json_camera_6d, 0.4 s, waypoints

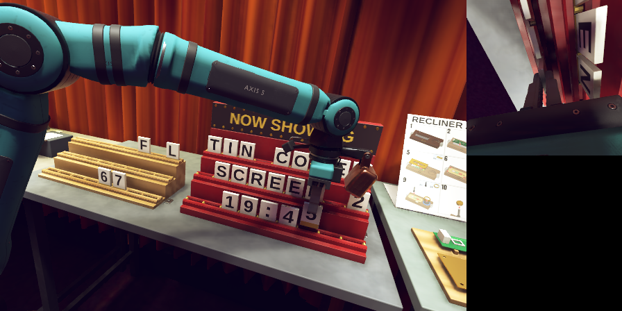R 193 123 636, -9 94 32, 32 -27 91, 7. Camera 400, 9 -94 -32
{"arm": {"position": [0.193, 0.123, 0.636], "rotation": [-0.942, -0.183, 0.282, 0.325, -0.274, 0.905], "gripper": 0.007}}

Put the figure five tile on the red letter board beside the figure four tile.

{"arm": {"position": [0.191, 0.132, 0.638], "rotation": [-0.942, -0.183, 0.282, 0.325, -0.275, 0.905], "gripper": 0.000}}
